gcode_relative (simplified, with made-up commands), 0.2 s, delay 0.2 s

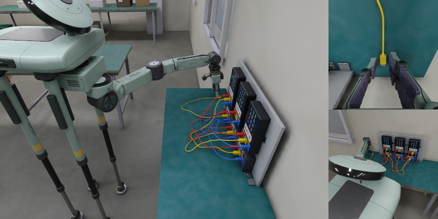R 808 446 48, 20 3 -98, -14 99 0, 26. Base. Camera 673 -767 777, -15 79 -59, 99 17 -2

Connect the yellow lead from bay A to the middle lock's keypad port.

G91 G1 X0.3 Y0.3 Z-7.6
